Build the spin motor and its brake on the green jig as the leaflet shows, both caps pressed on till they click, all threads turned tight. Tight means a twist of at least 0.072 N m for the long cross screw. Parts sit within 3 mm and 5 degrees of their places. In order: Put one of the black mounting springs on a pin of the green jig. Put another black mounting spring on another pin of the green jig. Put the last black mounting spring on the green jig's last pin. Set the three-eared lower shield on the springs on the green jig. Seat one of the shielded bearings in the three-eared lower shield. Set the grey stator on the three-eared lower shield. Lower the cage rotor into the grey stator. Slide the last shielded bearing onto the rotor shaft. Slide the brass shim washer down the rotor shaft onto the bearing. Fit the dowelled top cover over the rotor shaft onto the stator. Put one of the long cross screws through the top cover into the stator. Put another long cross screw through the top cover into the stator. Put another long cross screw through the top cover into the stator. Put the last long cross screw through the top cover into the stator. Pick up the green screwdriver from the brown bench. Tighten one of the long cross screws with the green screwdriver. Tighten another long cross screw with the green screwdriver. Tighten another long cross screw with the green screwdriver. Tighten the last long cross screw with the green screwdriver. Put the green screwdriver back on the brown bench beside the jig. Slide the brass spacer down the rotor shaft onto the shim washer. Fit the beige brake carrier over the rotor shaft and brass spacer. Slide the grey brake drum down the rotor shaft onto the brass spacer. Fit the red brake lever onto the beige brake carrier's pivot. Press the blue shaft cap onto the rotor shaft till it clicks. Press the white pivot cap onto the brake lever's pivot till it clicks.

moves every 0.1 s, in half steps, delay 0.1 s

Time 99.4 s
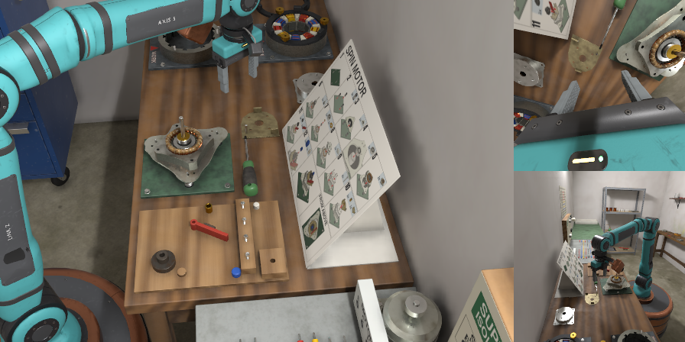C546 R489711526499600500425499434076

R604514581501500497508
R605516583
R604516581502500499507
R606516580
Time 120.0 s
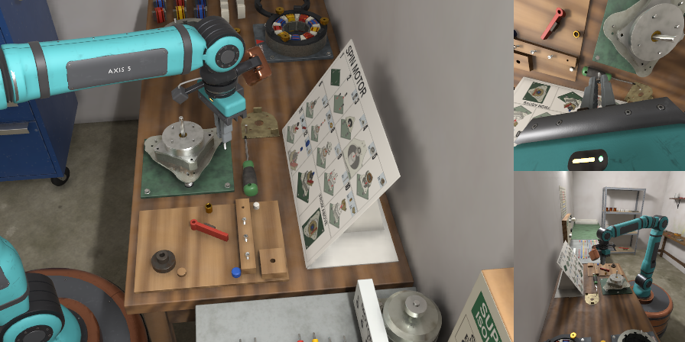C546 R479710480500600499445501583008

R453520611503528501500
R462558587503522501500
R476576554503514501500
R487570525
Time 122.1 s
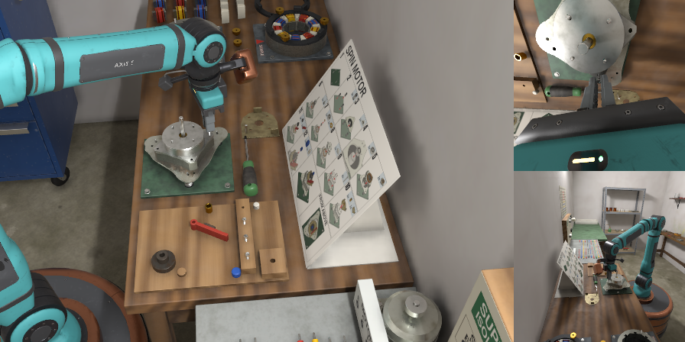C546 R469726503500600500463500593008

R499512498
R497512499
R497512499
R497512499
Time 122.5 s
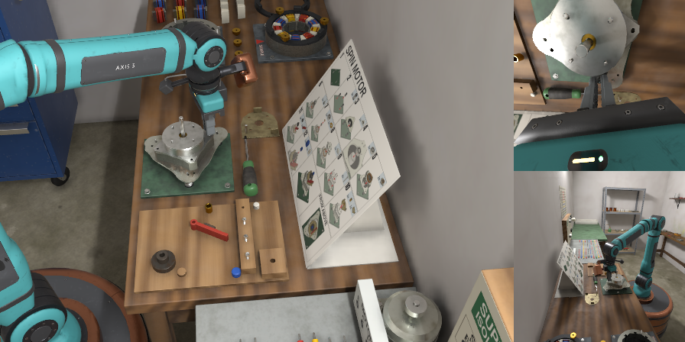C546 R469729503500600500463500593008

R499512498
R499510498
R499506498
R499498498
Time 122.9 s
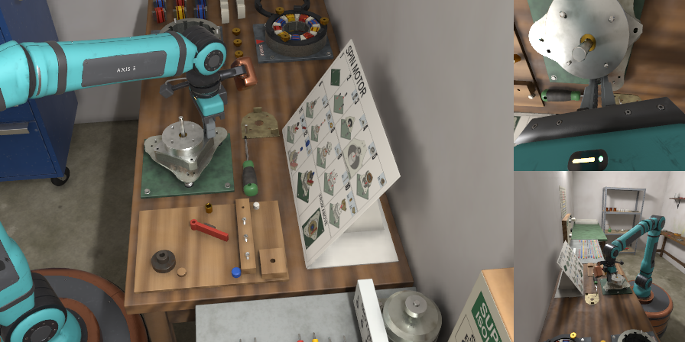C546 R469731503500600500463500593008

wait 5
R499498498500500500510
hold
hold
hold
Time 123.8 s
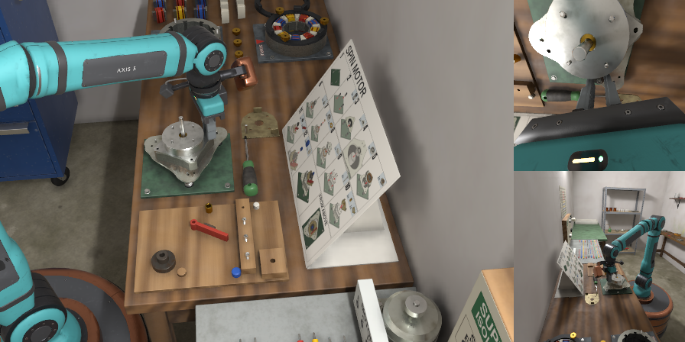C546 R469731503500600500463500593018

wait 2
R497480499
R498462496
R503434483
R512418462
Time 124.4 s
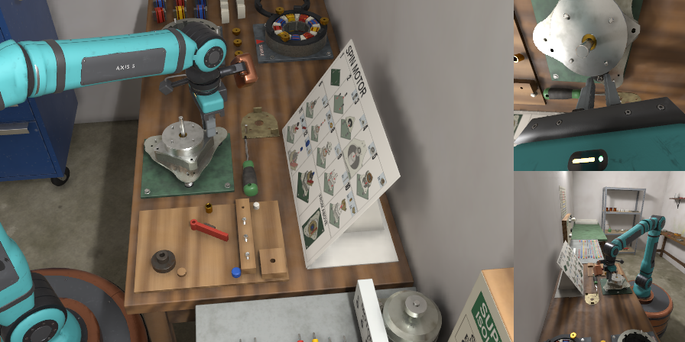C546 R469728503500600500463500593018

R522426431
R531446403
R538472384
R539486377497500499503
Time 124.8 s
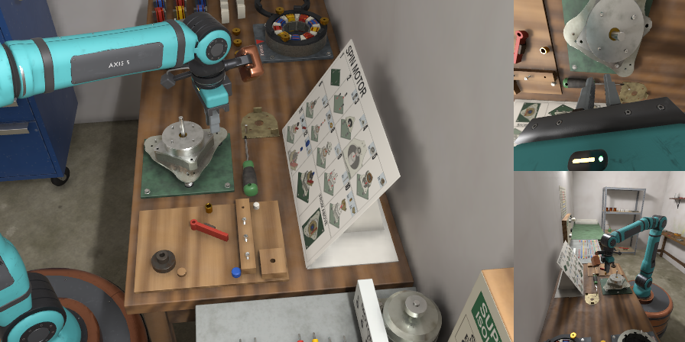C546 R474717491500600501463499593018

R540494375
R540498375
R540498375
R540500375
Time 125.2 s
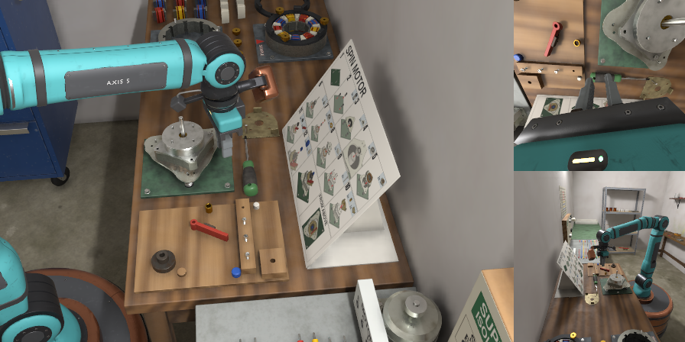C546 R481715470500600500463500593021

R539508377
R536524383
R529554408
R520580436
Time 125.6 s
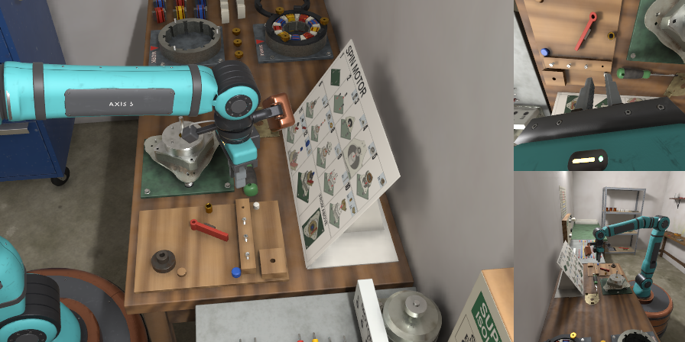C546 R488718450500600500463499593021

R511584465
R503570483
R499542494
R497522499
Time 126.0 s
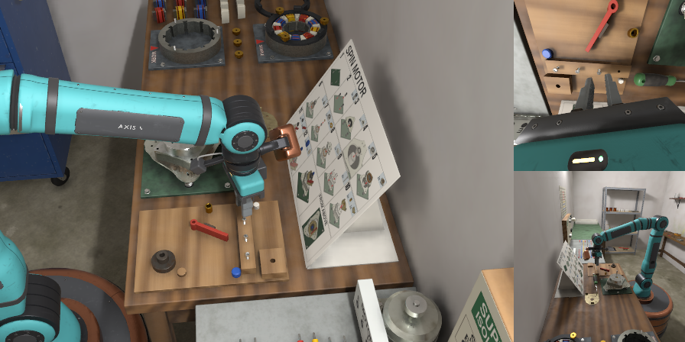C546 R490731444500600500463500593021

hold
hold
hold
hold
R500508500
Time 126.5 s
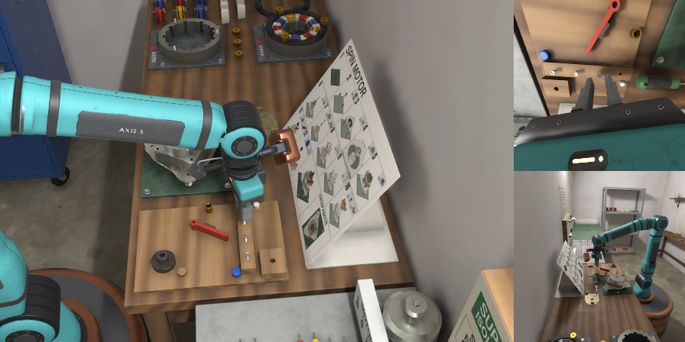C546 R490733444500600500463500593021

R500520500
R498530501
R497530499
R497522499
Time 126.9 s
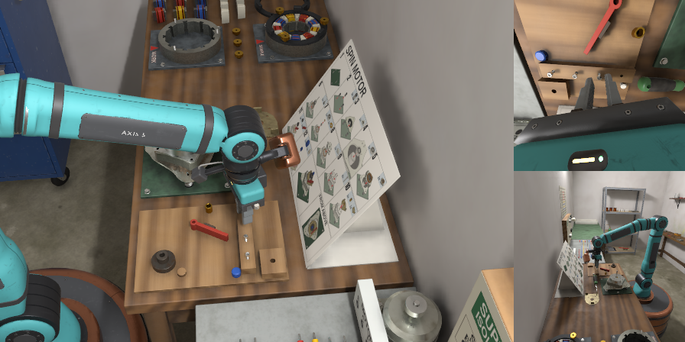C546 R490737444500600500463500593021

hold
hold
hold
R498498501500500500479
hold
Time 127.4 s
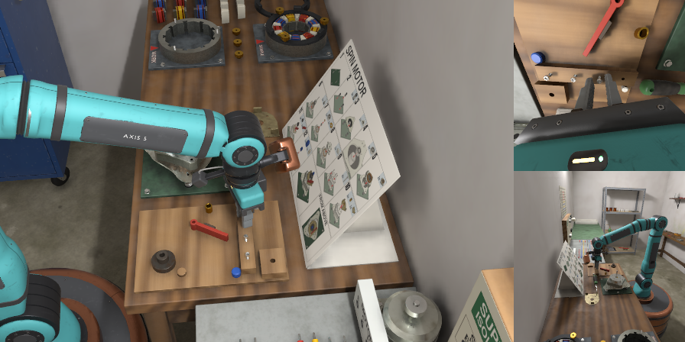C546 R490739444500600500463500593021

hold
hold
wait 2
R497480499
R497458499
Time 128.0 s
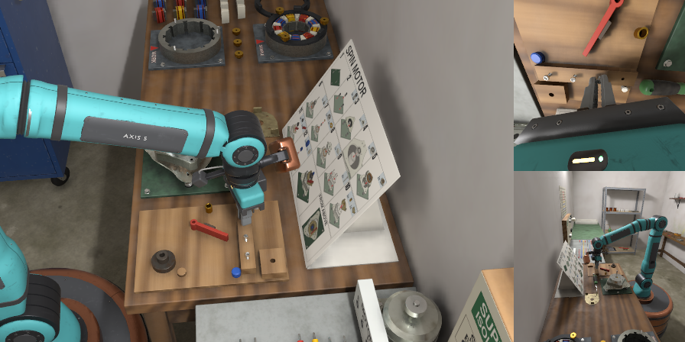C546 R490739444500600500463500593008

R497424499
R495398504
R480386520
R458390538
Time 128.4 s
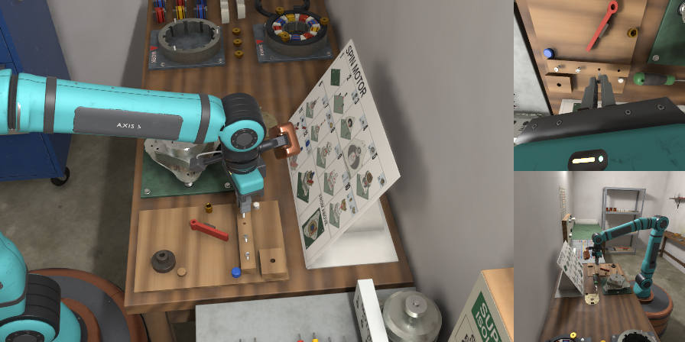C546 R490726444500600500463500593008

R437410559
R420430575
R413448585
R408456589
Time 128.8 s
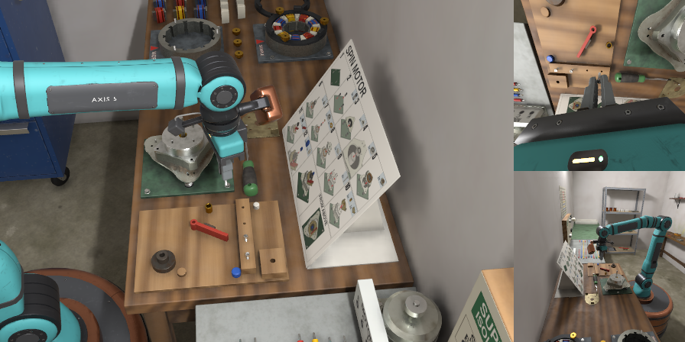C546 R479711454500600499463501593008

R406462590
R405462591503500501500
R405462591
R406462590
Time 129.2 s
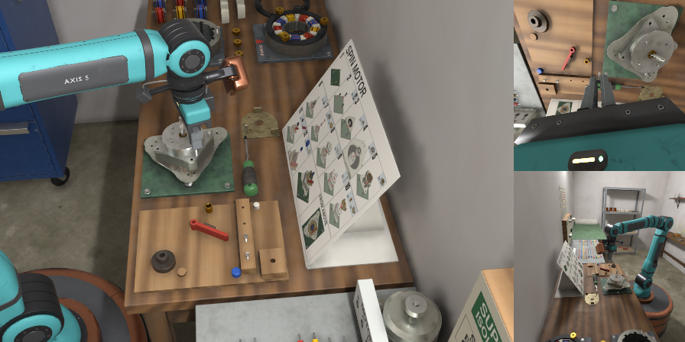C546 R464705469501600499463501593008

R406466590
R407474587
R415508579
R427548567
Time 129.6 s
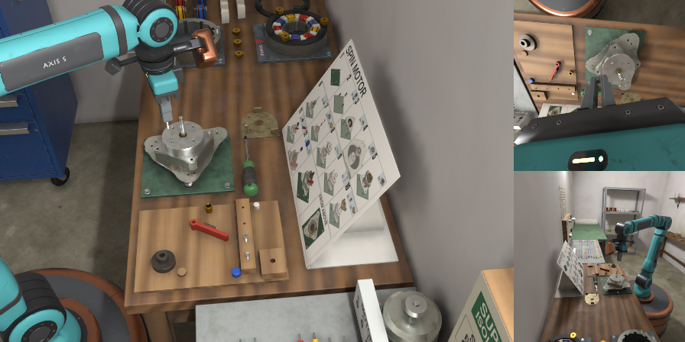C546 R448700484501600499463501593008

R451588546
R472608526
R487600510
R495576502
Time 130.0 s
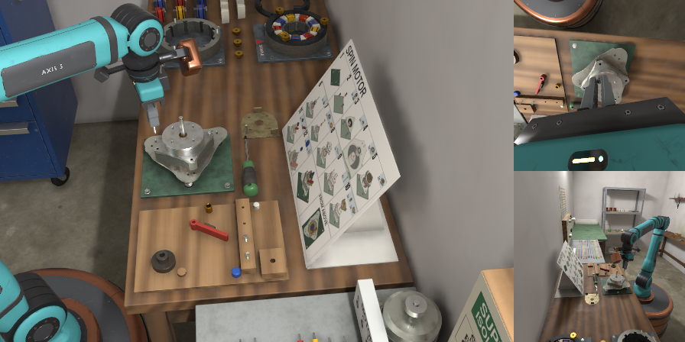C546 R440714492500600500463500593008

R497546499
R497524499
hold
R498504501
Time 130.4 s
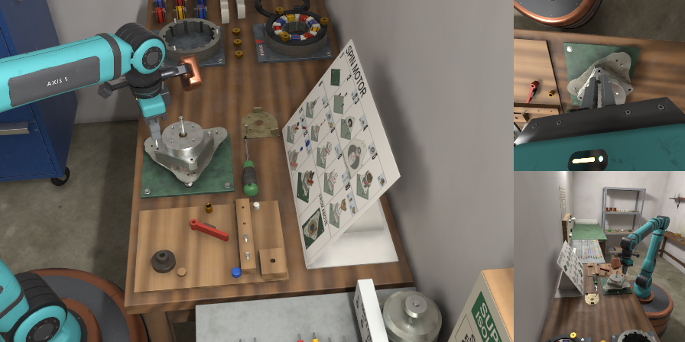C546 R440722492500600500463500593008

hold
hold
R499498498
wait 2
R499500498
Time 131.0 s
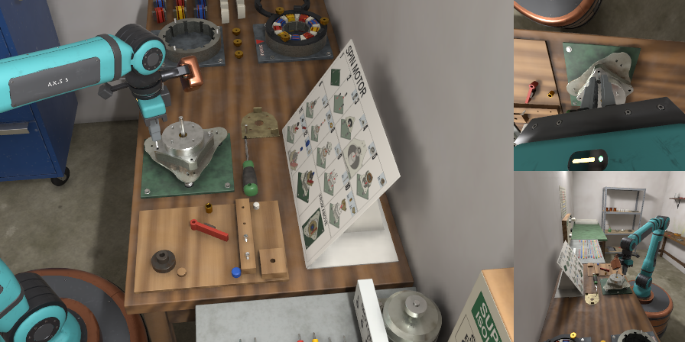C546 R440722492500600500463500593008

R499506498
R499510498
R499512498
R497512499
R497512499
